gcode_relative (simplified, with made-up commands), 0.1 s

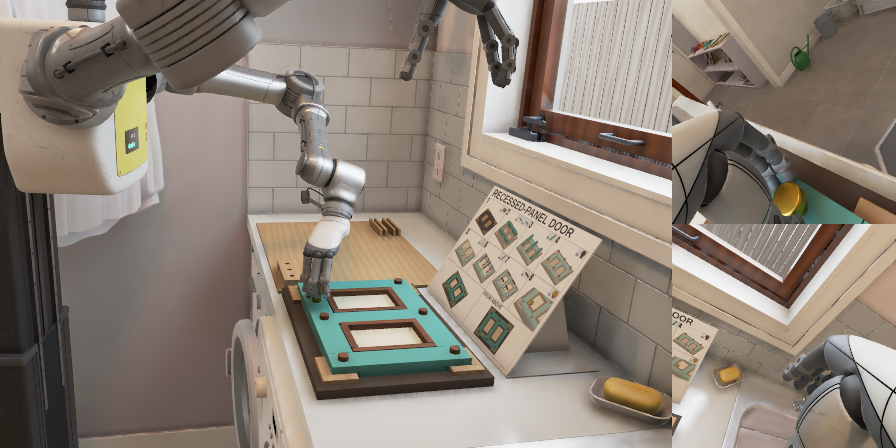R 626 -317 528, 0 0 -100, 99 -10 0, 104, tips 9 -10 133, 25 112 135, 7 113 135, -11 113 131. L 472 38 74, 0 0 -100, 36 93 0, 29, tips 15 -28 134, 25 -73 135, 6 -73 136, -12 -72 131. Base. Camera 423 -1147 560, 7 96 -28, 100 -6 5

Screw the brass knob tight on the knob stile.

T2 G91 G1 X0.0 Y0.0 Z0.0 A0.0 B0.0 C0.0 S26.5
T2 M100 (thumb) -0.5 1.4 0.1
T2 M100 (index) 0.0 1.1 0.0
T2 M100 (middle) 0.5 -1.6 0.0
T2 M100 (ring) 0.0 2.1 -0.1
